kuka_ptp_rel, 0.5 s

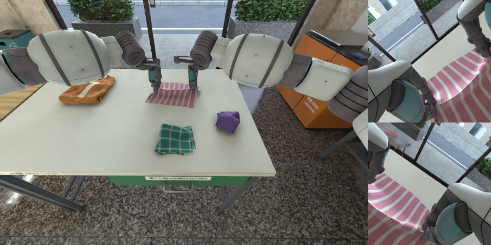R joints 115 32 -84 93 50 -73 63, 878 -43 856, 1 1 -100, 100 3 1, 0, tips 20 48 154, 30 61 154, 7 62 155. L joints 121 43 -92 94 61 -58 47, 879 148 852, 0 0 -100, -98 21 0, 0, tips 23 -48 153, 30 -67 152, 6 -61 149. Torso joints 323. Base. Head 0 48. Camera 245 0 1271, 67 0 -74, 0 -100 0

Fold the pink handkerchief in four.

R: PTP_REL {A1 0.62, A2 0.17, A3 0.61, A4 0.35, A5 0.84, A6 -0.59, A7 -0.85}
R: GRIP(0.3)
L: PTP_REL {A1 0.66, A2 0.21, A3 0.62, A4 0.36, A5 0.76, A6 -0.97, A7 -0.42}
